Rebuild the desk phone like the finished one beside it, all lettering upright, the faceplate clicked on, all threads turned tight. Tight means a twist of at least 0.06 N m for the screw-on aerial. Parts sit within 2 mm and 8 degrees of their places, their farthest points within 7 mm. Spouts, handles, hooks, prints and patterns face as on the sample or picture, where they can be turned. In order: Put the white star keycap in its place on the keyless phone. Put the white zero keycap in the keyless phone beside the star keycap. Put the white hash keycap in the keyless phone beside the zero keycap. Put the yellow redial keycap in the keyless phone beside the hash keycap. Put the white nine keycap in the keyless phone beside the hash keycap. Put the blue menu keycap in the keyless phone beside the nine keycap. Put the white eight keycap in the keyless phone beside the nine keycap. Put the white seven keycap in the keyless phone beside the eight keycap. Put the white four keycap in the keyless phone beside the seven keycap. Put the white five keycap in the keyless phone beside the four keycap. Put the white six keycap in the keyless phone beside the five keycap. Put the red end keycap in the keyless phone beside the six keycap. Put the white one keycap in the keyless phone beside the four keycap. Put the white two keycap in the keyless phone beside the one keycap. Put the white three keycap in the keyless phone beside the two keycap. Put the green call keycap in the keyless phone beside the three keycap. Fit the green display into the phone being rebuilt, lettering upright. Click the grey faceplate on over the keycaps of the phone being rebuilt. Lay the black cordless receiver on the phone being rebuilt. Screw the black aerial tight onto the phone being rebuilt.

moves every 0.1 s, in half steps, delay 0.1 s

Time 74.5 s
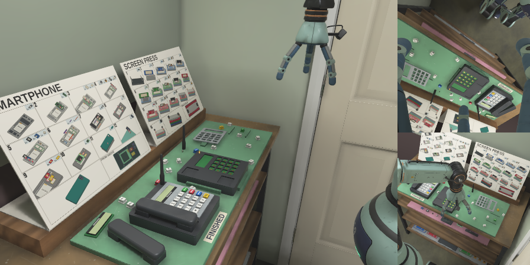C524 R581548472500600501467501406142t500418647i571541647m429541647e618466396

hold
B505498500
B516493500
B530488500
B542483500
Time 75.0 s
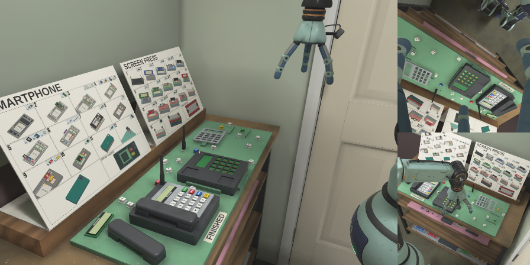C524 R578548474500600501467501406142t500418647i571541647m429541647e616466398

B547481500
B547481501
B539484501
B527489500
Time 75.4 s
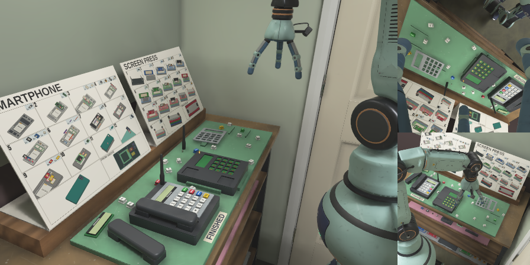C524 R560548490500600501467501406142t500418647i571541647m429541647e600466412

B511495500
hold
hold
hold
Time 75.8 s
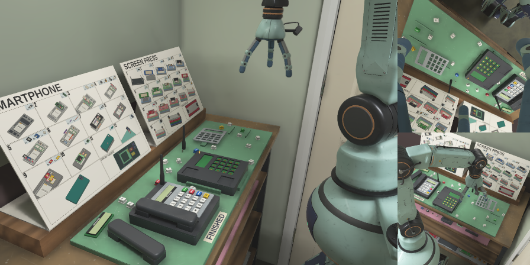C524 R557548493500600501467501406142t500418647i571541647m429541647e594466418

hold
hold
hold
hold
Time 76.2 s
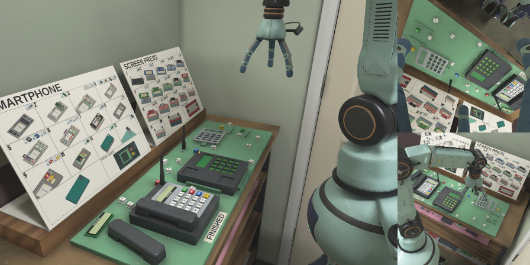C524 R557548493500600501467501406142t500418647i571541647m429541647e594466417

R492512509498506496500
R480526523495512489500
R467544541494520481500
R457560553492528476500
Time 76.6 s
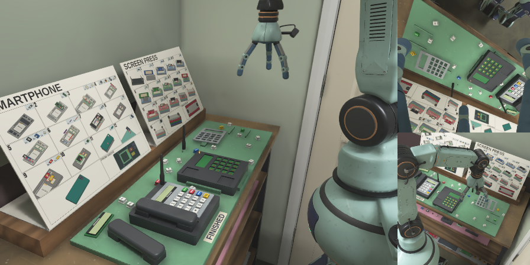C524 R554552496506600498461501408142t500418647i571541647m429541647e592467422

R452570559492532473500
R451572561494532469500
R451570558497532469500
R451570558499532470500
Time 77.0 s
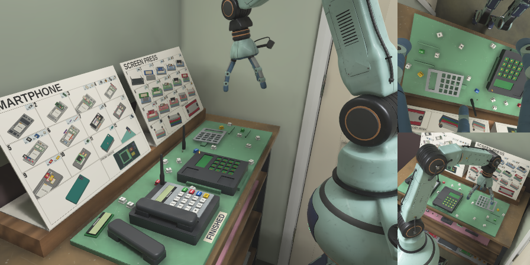C524 R544567509526596489441507420142t500418647i571541647m429541647e576475446

R452570559499530470500
R454566556500528471500
R466552542501522477500
R478534526503512485500
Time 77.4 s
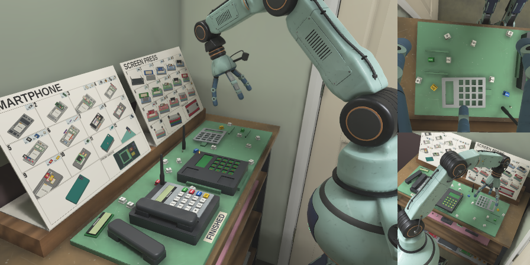C524 R534581521543588480427521435142t500418647i571541647m429541647e558496467

R489516512503506492500
hold
hold
hold
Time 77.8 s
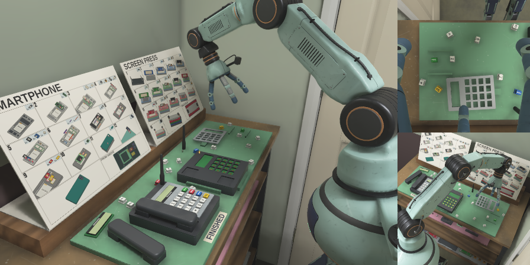C524 R532584523547586479426526438142t500418647i571541647m429541647e554504472

R500500500
R497500491
R491500474
R480498448
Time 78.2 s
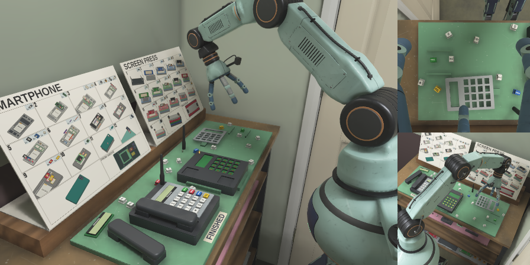C524 R532584522547586479426526438142t500418647i571541647m429541647e554504471

R469498418
R461496401
R459496397
R466496411
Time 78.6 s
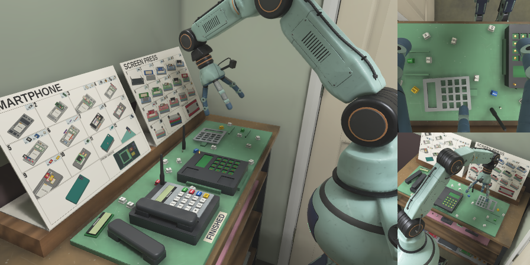C524 R525583504547586480426526438142t500418647i571541647m429541647e552497462

R477498438
R488500465
R495500487
hold
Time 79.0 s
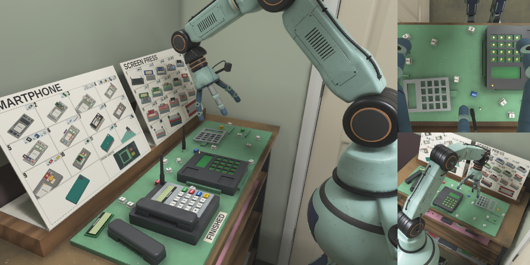C524 R520583492547586480426526438142t500418647i571541647m429541647e551493455

hold
R493500486
R484500463
R470498434
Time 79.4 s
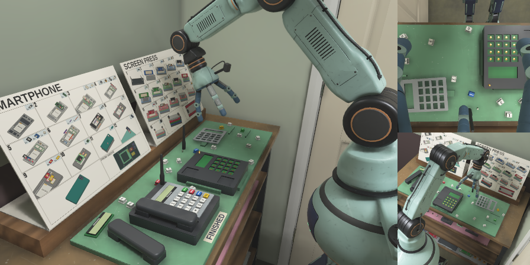C524 R519583489547586479426526438142t500418647i571541647m429541647e551493454

R459498411
R454498401
R456498402
R466500426
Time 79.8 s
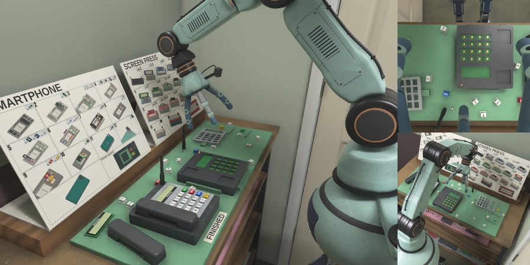C524 R510583470547586480426526438142t500418647i571541647m429541647e548491446

R480500455
R490500479
hold
R500500500
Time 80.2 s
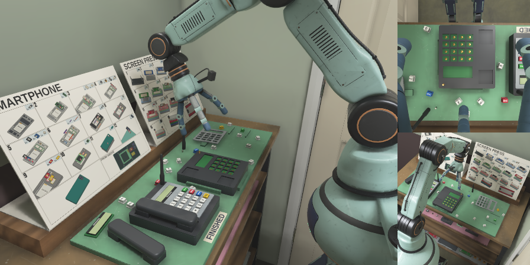C524 R506583461547586480426526438142t500418647i571541647m429541647e547490441

hold
R499500497
R491500484
R483498464
R472498435
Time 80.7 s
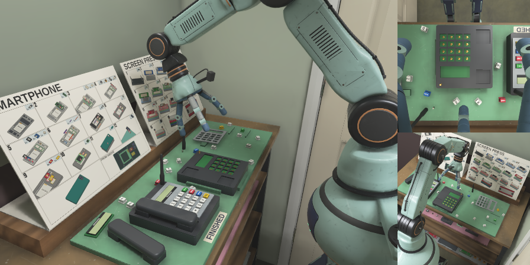C524 R505583458547586479426525438142t500418647i571541647m429541647e546490441

R462500411
R456500402
R458500406498502499500
R467500427
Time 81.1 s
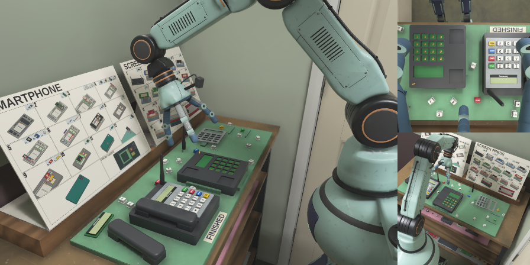C524 R496583439547586480426526438142t500418647i571541647m429541647e543491434

R479500452
R491500477
R499500494500500500500
hold
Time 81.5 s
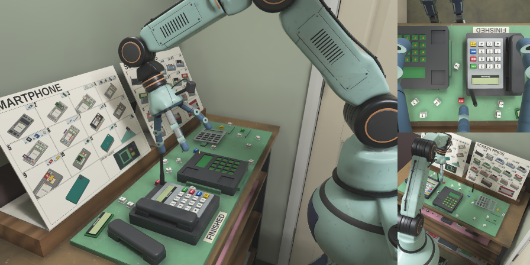C524 R493583430547586479426526438142t500418647i571541647m429541647e540493429

hold
R491500484
R483500464
R470502434
R460502410
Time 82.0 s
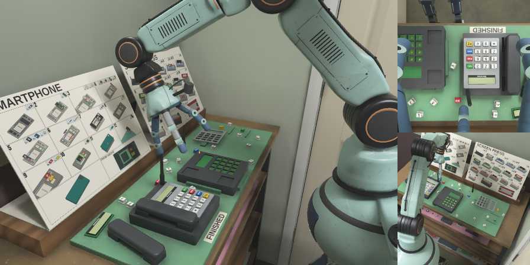C524 R491583426547586479426526438142t500418647i571541647m429541647e539493428

R457500400
R459500404
R469502425
R479502452
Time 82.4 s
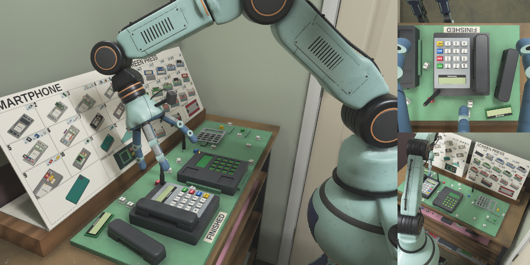C524 R482583406547586480426526438142t500418647i571541647m429541646e533499419

R489500478
hold
hold
hold
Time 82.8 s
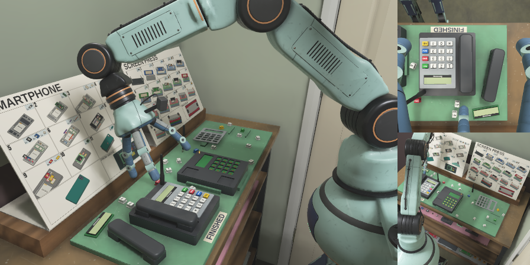C524 R479583399547586479426526438142t500418647i571541647m429541646e531501416

R500490500t500505500i495497500m506497500
R502480504t500512500i490494500m511494500
R510478524502500501500t500511500i490494500m510494500
R518482548502502504500t500509500i491495500m509494500
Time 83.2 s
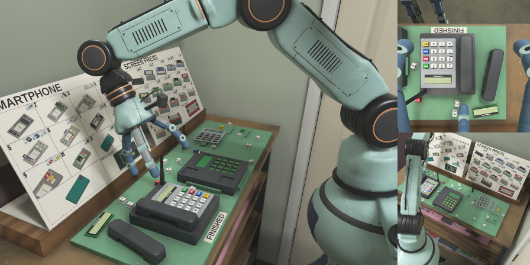C524 R479581400547586479426526438136t500424647i565538647m435538647e532500416

R524490567504504505500t500506500i491495500m510494500
R530496576505504506500t500505500i491495500m510494500
R531498579505502506500t500506500i491495500m510495500
R530498581505502506500t500507500i491495500m510495500
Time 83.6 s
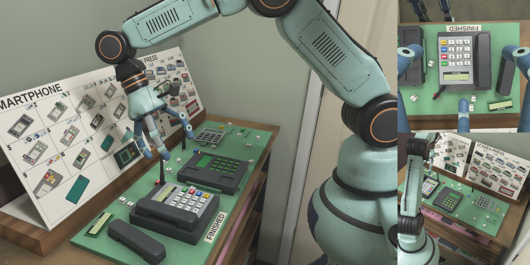C524 R484578413543588480423524441110t500434647i554531647m447530647e538494422

R530498581505504506500t500508500i491495500m510494500
R531498579505504506500t500508500i490495500m510494500
R531498579507504507500t500508500i490494500m510494500
R529498578507504507500t500508500i490494500m510494500
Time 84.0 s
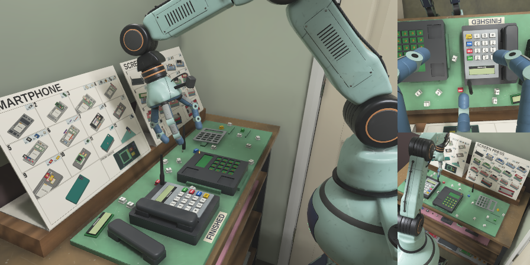C524 R491578431538591482420522444087t500443647i543525647m458524647e545488428

R529500578505502506500t500508500i490494500m511494500
R530500581505502506500t500510500i489494500m511494500
R530502581505504506500t500512500i489493500m511494500
R531502579505504506500t500512500i489493500m511494500
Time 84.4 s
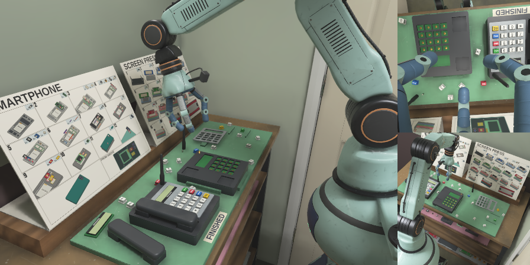C524 R497578449533593485418520447062t500454647i532518647m471517647e551484433

R531504579505504506500t500513499i489494499m505497499
R529506578505504506500t500513499i494497499m505497499
R529508578505504506500t500513500i495498500m504498500
R531508579505504506500t500504500i498499500m501499500
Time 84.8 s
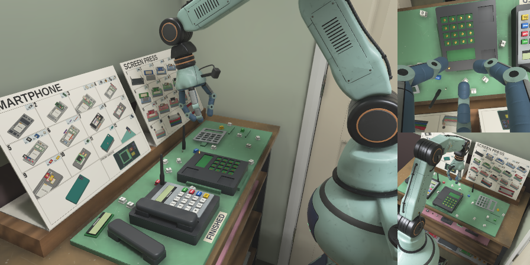C524 R504579466528595487415518450035t500470647i519511647m480512646e556483439

R531508579505504506500t500504498i490494496m509495496
R531510579505504506500t500504500i499499500m501499500
R529512578505502506500t500508498i492495497m508495497
R529512578505502506500t500514495i486492492m514492492
